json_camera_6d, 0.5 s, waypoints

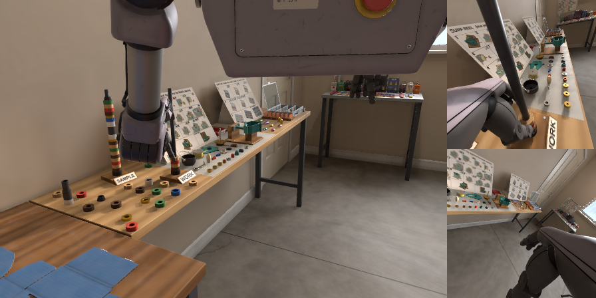R 412 -154 930, 2 95 30, 0 -30 95, 96, tips 15 -12 123, 26 105 124, 5 106 125, -16 106 122, -40 102 103. L -184 26 1145, 40 87 30, 18 25 -95, 16, tips 16 -24 125, 22 -67 126, 5 -44 68, -12 -42 61, -27 -39 55. Base. Camera 445, -2 -95 -30
{"right": {"position": [0.412, -0.154, 0.930], "rotation": [-1.000, 0.019, 0.009, 0.003, -0.299, 0.954], "gripper": 0.096, "thumb": [0.015, -0.012, 0.123], "index": [0.026, 0.105, 0.124], "middle": [0.005, 0.106, 0.125], "ring": [-0.016, 0.106, 0.122], "little": [-0.040, 0.102, 0.103]}, "left": {"position": [-0.184, 0.026, 1.145], "rotation": [0.901, -0.431, 0.054, 0.178, 0.253, -0.951], "gripper": 0.016, "thumb": [0.016, -0.024, 0.125], "index": [0.022, -0.067, 0.126], "middle": [0.005, -0.044, 0.068], "ring": [-0.012, -0.042, 0.061], "little": [-0.027, -0.039, 0.055]}, "base": [0.000, 0.000, 0.000]}

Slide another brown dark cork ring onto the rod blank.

{"right": {"position": [0.412, -0.154, 0.930], "rotation": [-1.000, 0.019, 0.009, 0.003, -0.299, 0.954], "gripper": 0.096, "thumb": [0.015, -0.012, 0.123], "index": [0.026, 0.105, 0.124], "middle": [0.005, 0.106, 0.125], "ring": [-0.016, 0.106, 0.122], "little": [-0.040, 0.102, 0.103]}, "left": {"position": [-0.241, 0.054, 1.102], "rotation": [0.861, -0.471, 0.193, 0.334, 0.236, -0.913], "gripper": 0.025, "thumb": [0.016, -0.017, 0.125], "index": [0.023, -0.074, 0.126], "middle": [0.005, -0.044, 0.072], "ring": [-0.012, -0.041, 0.064], "little": [-0.027, -0.038, 0.057]}, "base": [0.000, 0.000, 0.000]}
